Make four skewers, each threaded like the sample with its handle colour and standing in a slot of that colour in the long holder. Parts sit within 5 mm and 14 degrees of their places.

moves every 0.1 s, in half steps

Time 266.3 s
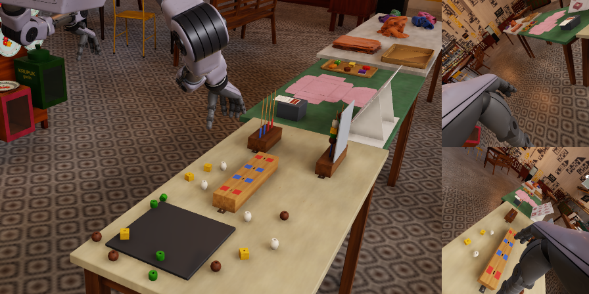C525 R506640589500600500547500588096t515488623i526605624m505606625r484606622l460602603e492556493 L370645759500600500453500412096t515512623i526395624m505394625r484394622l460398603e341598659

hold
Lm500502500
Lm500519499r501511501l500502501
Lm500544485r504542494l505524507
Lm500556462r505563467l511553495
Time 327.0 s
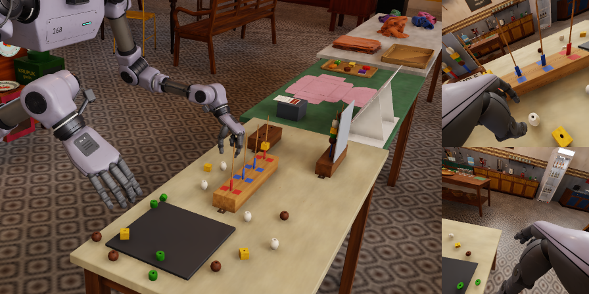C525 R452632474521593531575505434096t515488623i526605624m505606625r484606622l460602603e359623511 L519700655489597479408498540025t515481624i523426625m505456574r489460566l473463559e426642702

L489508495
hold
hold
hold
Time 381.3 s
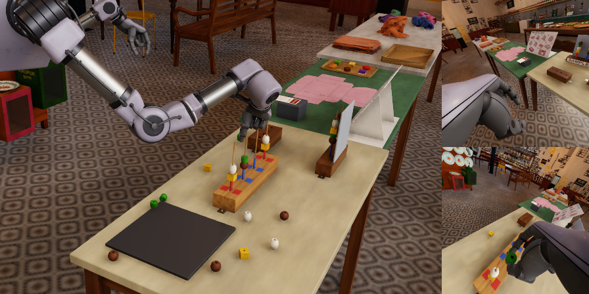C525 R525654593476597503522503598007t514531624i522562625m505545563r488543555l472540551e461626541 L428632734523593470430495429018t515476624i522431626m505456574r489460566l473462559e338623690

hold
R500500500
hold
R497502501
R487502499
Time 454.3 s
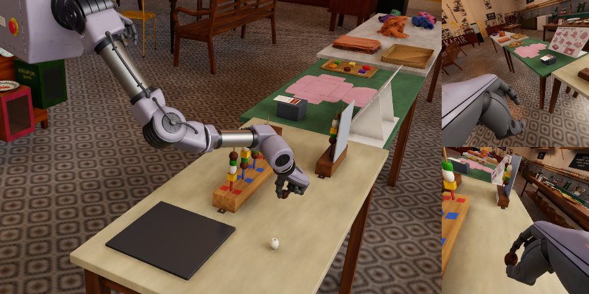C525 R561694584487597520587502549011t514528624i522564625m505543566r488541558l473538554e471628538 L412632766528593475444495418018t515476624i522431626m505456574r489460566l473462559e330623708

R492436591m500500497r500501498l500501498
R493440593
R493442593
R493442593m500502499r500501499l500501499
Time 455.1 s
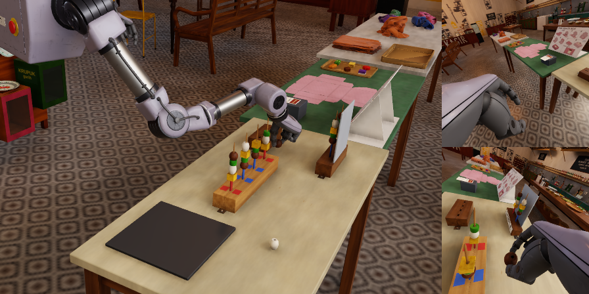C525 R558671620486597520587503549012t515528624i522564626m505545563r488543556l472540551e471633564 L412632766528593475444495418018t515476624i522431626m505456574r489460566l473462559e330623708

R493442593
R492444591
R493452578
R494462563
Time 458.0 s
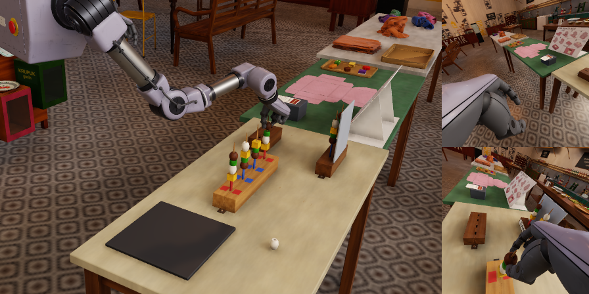C525 R552669652483597520587505549012t515528624i522564626m505545563r488543556l472540551e469630590 L412632766528593475444495418018t515476624i522431626m505456574r489460566l473462559e330623708

R500516500t501502500i500498500
R500506500t500499500i500501500
hold
R500502500t500499500i500501500
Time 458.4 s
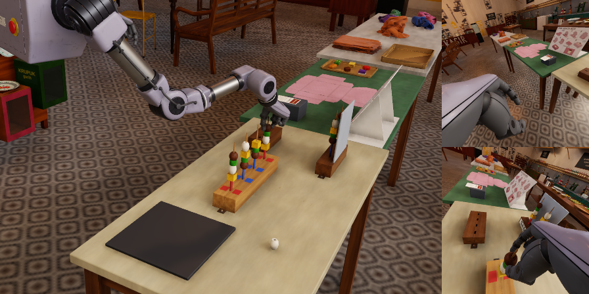C525 R552671652483597520587505549014t515526625i522565626m505545563r488543556l472540551e468630590 L412632766528593475444495418018t515476624i522431626m505456574r489460566l473462559e330623708

Rt500499500i500501500
Rt500497500i500503500
Rt500495500i500505500m500499503r500499503l500499502
Rt500497500m500498507r500499505l500499504
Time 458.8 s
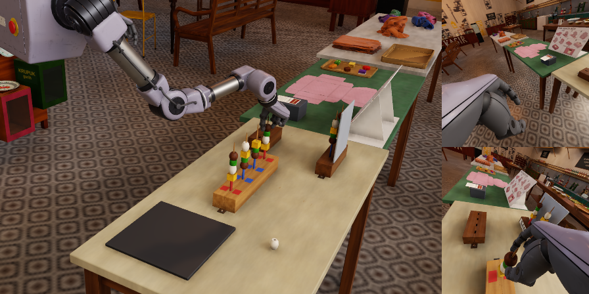C525 R552671652483597520587505549018t515523625i522568626m505545563r488542556l472540552e468630590 L412632766528593475444495418018t515476624i522431626m505456574r489460566l473462559e330623708

Rm500498507r500499506l500499504
R501496498m500499507r500499506l500499505
R502480496t500497500i500503500m500500505r500499505l500499504
R503466488500502500500r500499504
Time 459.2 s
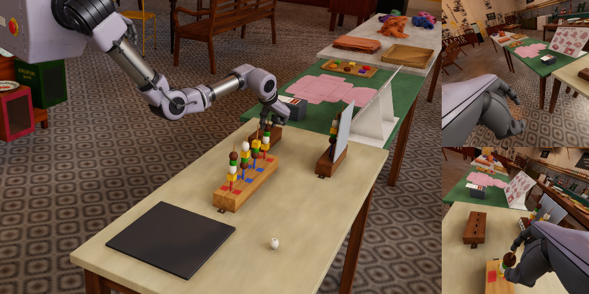C525 R552668651484597520587505549022t515521625i523572626m505543573r489541564l473538558e469630590 L412632766528593475444495418018t515476624i522431626m505456574r489460566l473462559e330623708

R509468460500508500500l500499502
R515486428500514500500i500501500m500500501
R513506403500518500500l500500501
R509520392500522500500
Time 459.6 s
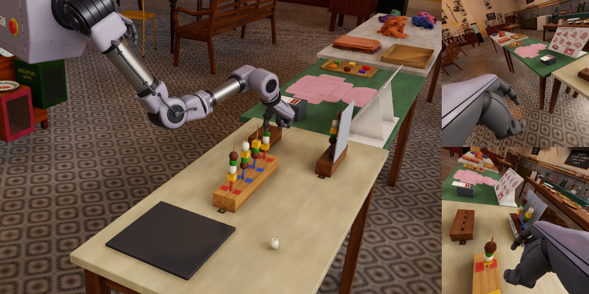C525 R554666638486597521591505541024t515519625i523574626m505543574r489540566l473537559e469633579 L412632766528593475443495418018t515476624i522431626m505456574r489460566l473462559e330623708

R503530392500522500500
R497534394500522500500
R495534393500522500500
R492536391500522500500
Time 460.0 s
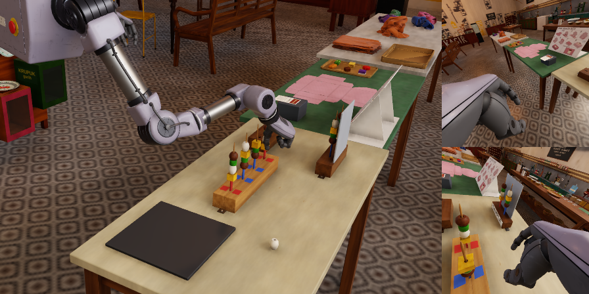C525 R554673613490597523597504523024t515519625i523574626m505543574r489540566l473538560e465637558 L412632766528593475443495418018t515476624i522431626m505456574r489460566l473462559e330623708

R492536391498524499500
R491536393498524499500
R493536394501522498500
R492538391501522498500
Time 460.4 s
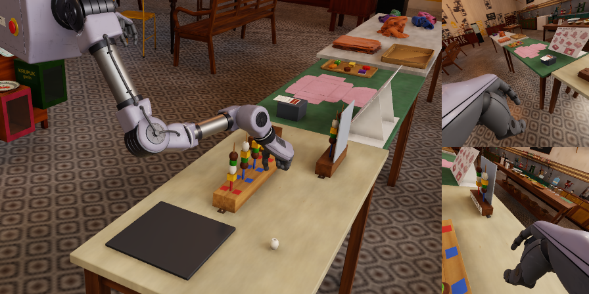C525 R553680593494597524600504509024t515519625i523574626m505543574r489540566l473538560e460634537 L412632766528593475443495418018t515476624i522431626m505456574r489460566l473462559e330623708

R491536393500522500500
R491536393498524499500
R491536393498524499500
R490536395500522500500
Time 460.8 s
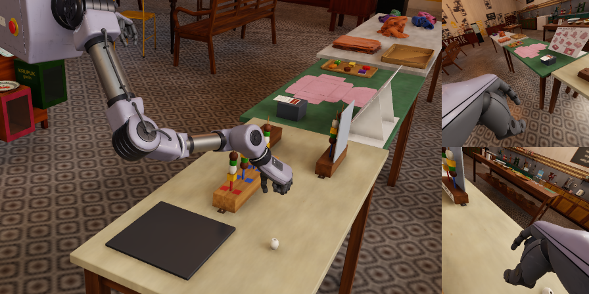C525 R551689568499597524599503490024t515519625i523574626m505543574r489540566l473538560e456628520 L412632766528593475443495418018t515476624i522431626m505456574r489460566l473462559e330623708

R491536393501522498500
R491536393499524497500
R491538393498524499500
R491536397500522500500
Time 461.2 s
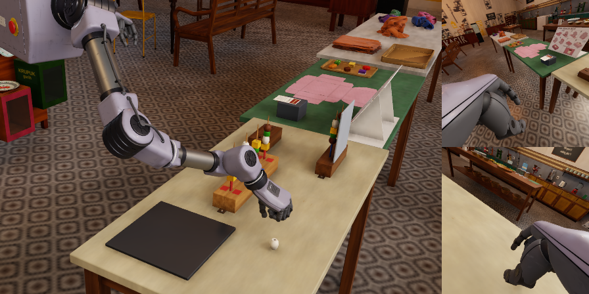C525 R549695548503597524597503475024t515519625i523574626m505543574r489540566l473538560e453620509 L412632766528593475443495418018t515476624i522431626m505456574r489460566l473462559e330623708

R494530412500518500500
R494524430498514499500
R496516455498510499500
R498510471500508500500
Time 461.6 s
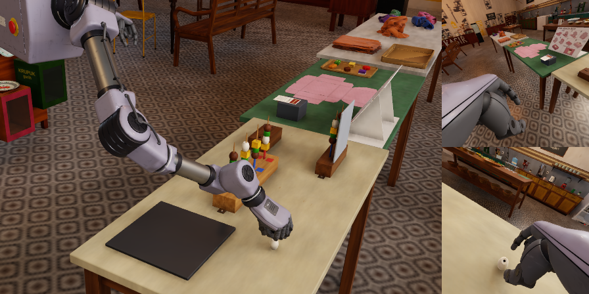C525 R548701532506597524593503465024t515519625i523574626m505543574r489540566l473538560e452617506 L412632766528593475444495418018t515476624i522431626m505456574r489460566l473462559e330623708

R498506484
hold
hold
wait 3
R501498503
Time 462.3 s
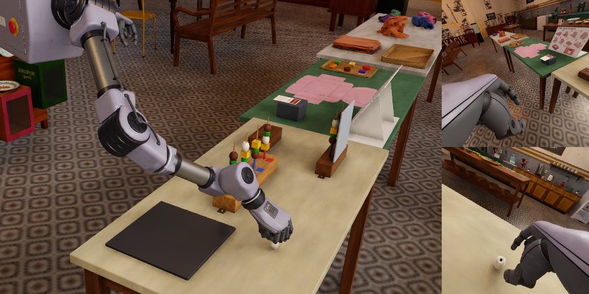C525 R548701531506597524593503463024t515519625i523574626m505543574r489540566l473538560e451617505 L412632766528593475444495418018t515476624i522431626m505456574r489460566l473462559e330623708

hold
hold
hold
R502524510
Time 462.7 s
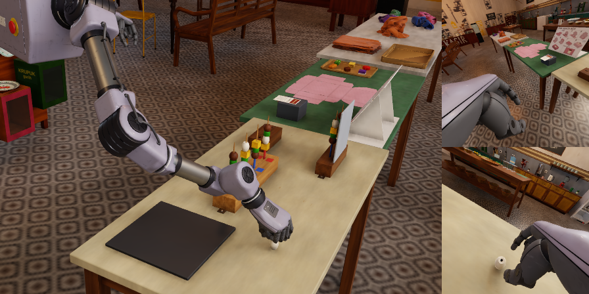C525 R548701531506597524593503463024t515519625i523574626m505543574r489540566l473538560e451617505 L412632766528593475444495418018t515476624i522431626m505456574r489460566l473462559e330623708

R503546519t501502500i500497500
R503548523t500506500i499494500
R502534516t500509500i499491500
R502516505t500510500i500494500
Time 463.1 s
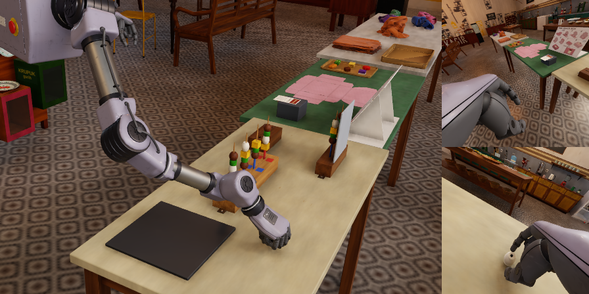C525 R548709535506597524593503464017t515524625i522568626m505543574r489540566l473538560e451626514 L412632766528593475444495418018t515476624i522431626m505456574r489460566l473462559e330623708

Rt500505500i499494500
Ri500498500
R500500500t500503499i499494498m500500499l500500499
Rt501508498i499490497m500500497r500500497l500500497
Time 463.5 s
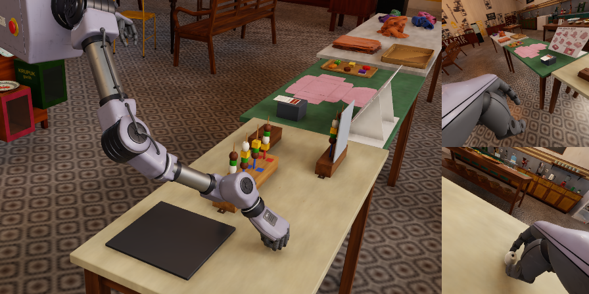C525 R548710535506597524593503464010t515528625i522565626m505543574r489540566l473538560e451627515 L412632766528593475444495418018t515476624i522431626m505456574r489460566l473462559e330623708

Ri499491497
R502496501t501509498m500500497r500500497
R501476503m500500497r500500497l500500498
R500454509m500500497l500500498
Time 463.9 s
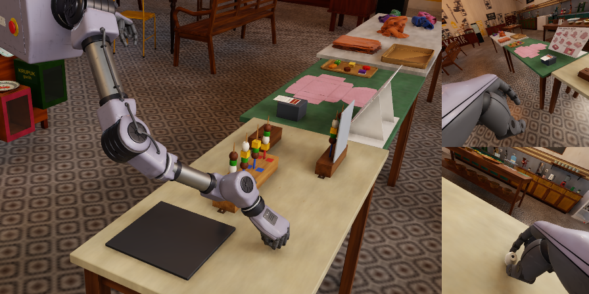C525 R549709535507597524593503463009t514529624i522562625m505543570r489540562l473538557e451626514 L412632766528593475444495418018t515476624i522431626m505456574r489460566l473462559e330623708

R497434536t502509498m500500497r500500497l500500498
R495430566500500500500t503509498m500500497r500501497l500500498
R493432589
R492440595m500500497r500501497l500501498
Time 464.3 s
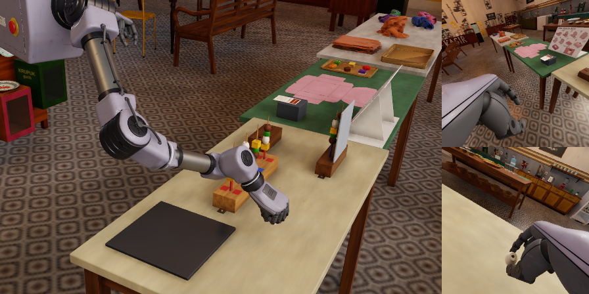C525 R548696544507597523593502463009t514529624i522562625m505543567r488541559l473538554e451621509 L412632766528593475444495418018t515476624i522431626m505456574r489460566l473462559e330623708

R493442600
R492444602
R492448602m500501498r500501499l500501498
R492450602
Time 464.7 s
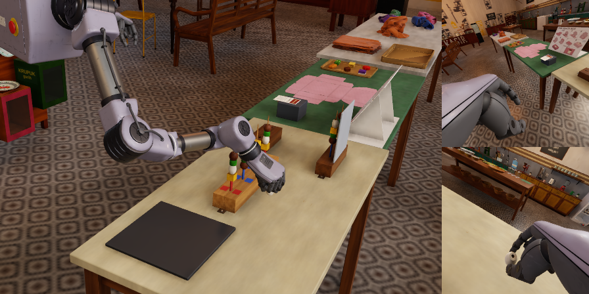C525 R546684565507597523593502463009t515529624i522562625m505543564r488542557l473539553e452628518 L412632766528593475444495418018t515476624i522431626m505456574r489460566l473462559e330623708

R493450600
R491448603
R490450601
R491448603
